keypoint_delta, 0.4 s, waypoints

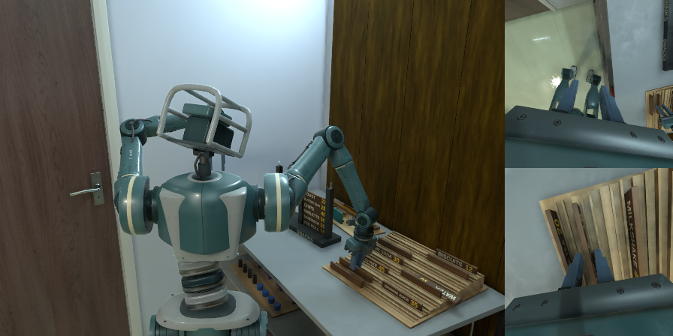R 369 869 1445, -9 98 15, 86 0 52, 21. L -143 549 1634, 0 100 0, 100 0 2, 36. Base. Camera 918, 0 32 95, 100 1 0

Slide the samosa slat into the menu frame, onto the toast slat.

R500510500518499510482499489 L500500500 B500500500
